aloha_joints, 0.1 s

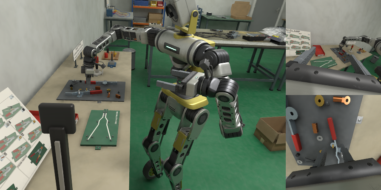R joints 77 73 -92 104 -103 73 -132, 423 -383 70, 11 -5 -99, 26 97 -2, 44. L joints 4 33 40 129 -63 84 -30, 332 241 346, 41 -91 -7, -91 -41 2, 110. Torso joints 463. Base. Camera 802 755 648, -51 -72 -48, -83 55 6
[0.061, 0.581, 0.694, 2.259, -1.094, 1.464, -0.529, 1.00, 1.353, 1.282, -1.614, 1.818, -1.804, 1.278, -2.299, 0.40, 0.463, 0.000, 0.000, 0.000]

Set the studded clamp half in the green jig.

[0.061, 0.581, 0.694, 2.259, -1.093, 1.464, -0.529, 1.00, 1.333, 1.201, -1.613, 1.649, -1.692, 1.309, -2.411, 0.40, 0.463, 0.000, 0.000, 0.000]
